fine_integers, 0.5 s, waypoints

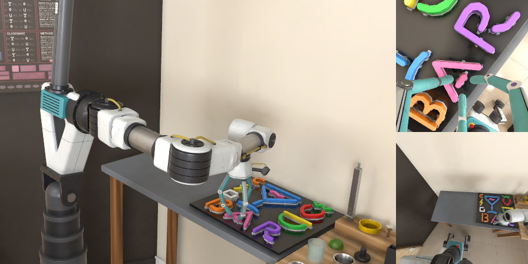R 388 -466 50, 7 4 -100, -100 -2 -7, 35, tips 0 -25 200, 20 13 199, -20 12 199. Base. Camera -766 -1399 833, 67 66 -32, 71 -70 5
38823,-46648,4953,-21934,21414,-377,3526,0,-2519,19955,1991,1262,19939,-1989,1220,19932,0,0,0

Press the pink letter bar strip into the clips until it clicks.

39204,-44855,5298,-25030,15916,1390,3641,0,-2537,19952,2071,1285,19955,-2157,1191,19893,-13,-3,-1
